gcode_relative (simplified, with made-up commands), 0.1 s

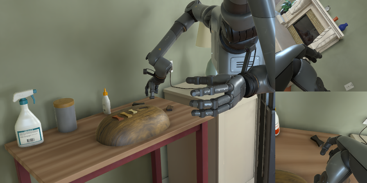R 426 -405 99, 24 10 -97, 25 -97 -4, 31, tips 17 14 109, 27 79 111, 6 44 75, -13 40 67. L 236 510 421, 100 5 3, 5 -100 7, 96, tips 17 13 122, 29 -106 123, 6 -107 125, -18 -107 121. Base. Camera 272 1251 649, 12 -95 -29, -99 -11 -7

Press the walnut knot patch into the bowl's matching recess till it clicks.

T1 G91 G1 X-8.6 Y-6.9 Z-5.1 A0.1 B0.3 C3.9 S31.1
